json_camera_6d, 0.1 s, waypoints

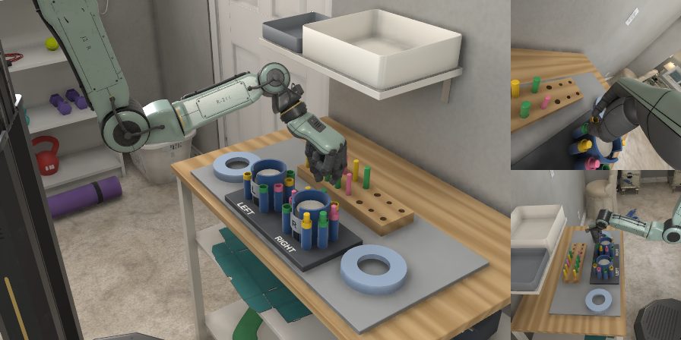R 166 16 1347, 6 87 49, 84 22 -49, 5, tips 19 40 149, 21 75 150, 8 54 76, -13 51 67. Base. Camera 857, -4 -86 -51
{"arm": {"position": [0.166, 0.016, 1.347], "rotation": [0.532, -0.440, 0.724, 0.845, 0.216, -0.489], "gripper": 0.005, "thumb": [0.019, 0.040, 0.149], "index": [0.021, 0.075, 0.150], "middle": [0.008, 0.054, 0.076], "ring": [-0.013, 0.051, 0.067]}, "base": [0.000, 0.000, 0.000]}

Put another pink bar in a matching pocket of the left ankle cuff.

{"arm": {"position": [0.196, -0.010, 1.376], "rotation": [0.128, -0.493, 0.860, 0.991, 0.021, -0.135], "gripper": 0.009, "thumb": [0.020, 0.036, 0.149], "index": [0.021, 0.076, 0.150], "middle": [0.008, 0.053, 0.086], "ring": [-0.013, 0.048, 0.078]}, "base": [0.001, 0.000, 0.000]}
